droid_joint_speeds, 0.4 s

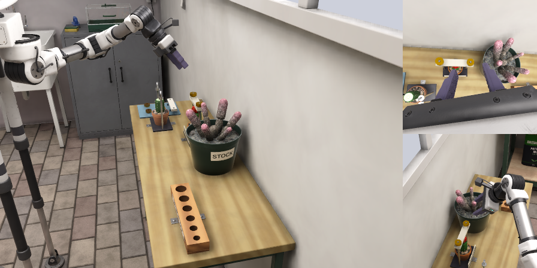R joints -55 88 64 115 108 86 -73, 791 -27 1073, 61 -15 -78, 17 -93 31, 50. Torso joints 612. Camera 564 -1343 1455, 20 87 -45, 97 -22 0

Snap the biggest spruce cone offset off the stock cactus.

[0.70, 0.16, 0.16, -0.86, -0.09, 0.03, -0.01, 0.54, 0.000]
